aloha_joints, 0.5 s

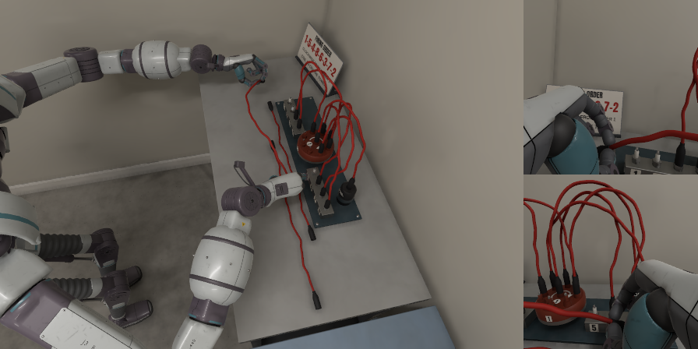R joints 72 54 -49 113 24 -55 93, 819 -211 932, 41 46 -79, 88 -43 20, 0, tips 23 46 133, 27 71 136, 9 56 78. L joints 79 48 -54 83 60 -18 46, 953 244 923, 41 -64 -65, -90 -17 -40, 0, tips 23 -46 133, 31 -69 136, 9 -55 79. Torso joints 417. Base. Camera 491 -655 1835, 24 47 -85, 89 -46 0
[1.382, 0.842, -0.940, 1.452, 1.054, -0.306, 0.811, 0.00, 0.023, -0.046, 0.133, 0.031, -0.069, 0.136, 0.009, -0.055, 0.079, 1.259, 0.938, -0.864, 1.970, 0.418, -0.966, 1.620, 0.00, 0.023, 0.046, 0.133, 0.027, 0.071, 0.136, 0.009, 0.056, 0.078, 0.417, 0.000, 0.000, 0.000]

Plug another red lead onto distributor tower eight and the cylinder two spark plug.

[1.098, 0.571, -0.454, 1.550, 0.496, -0.556, 1.391, 0.00, 0.026, -0.060, 0.126, 0.030, -0.056, 0.128, 0.009, -0.055, 0.079, 1.155, 0.761, -0.738, 1.930, 0.247, -0.951, 1.974, 0.00, 0.026, 0.056, 0.128, 0.029, 0.060, 0.130, 0.009, 0.056, 0.078, 0.416, 0.000, 0.000, 0.000]
